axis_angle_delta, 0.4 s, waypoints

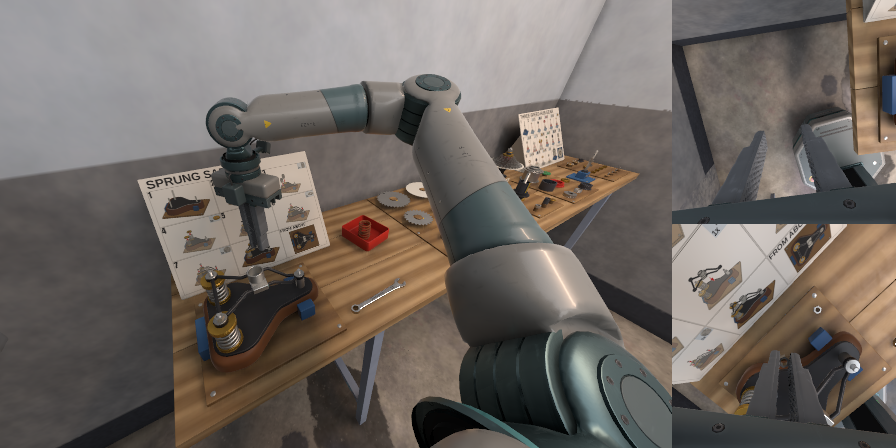R 570 -182 138, 0 0 -100, -88 -47 0, 12. L 534 217 184, 0 0 -100, -14 -99 0, 44. Base. Head -38 35. Camera 125 -55 487, 64 -51 -57, -62 -79 0

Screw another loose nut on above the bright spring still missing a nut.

right position: -0.8 5.3 9.8; rotation: 0.00 0.00 1.00 52.8; gripper: 0.0
left position: 0.0 0.0 0.0
base: 0.0 0.0 0.0
head: 0.1 0.0
